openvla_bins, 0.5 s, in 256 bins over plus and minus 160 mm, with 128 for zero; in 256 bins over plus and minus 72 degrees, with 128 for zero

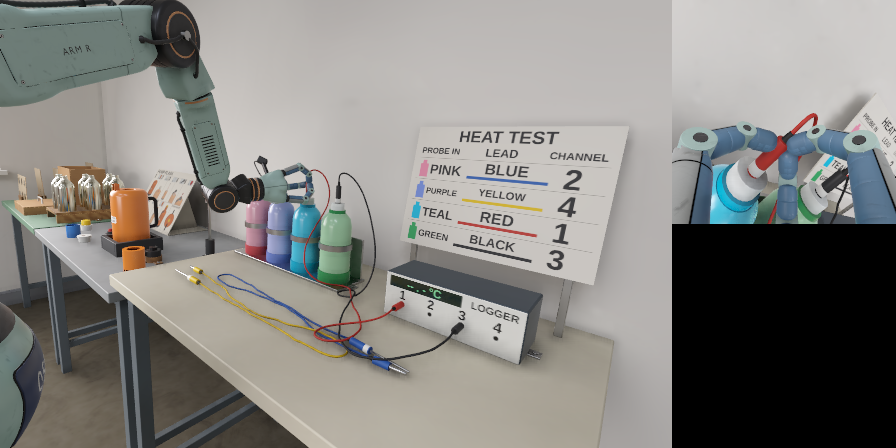R -69 -112 968, 83 -15 54, 54 -1 -84, 8, tips 0 -16 132, 8 7 131, -6 8 131. Base. Camera 345, 6 -98 -20

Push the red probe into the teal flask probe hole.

127 122 127 129 127 128 26 128 114 135 141 138 138 116 139 138 128 128 128
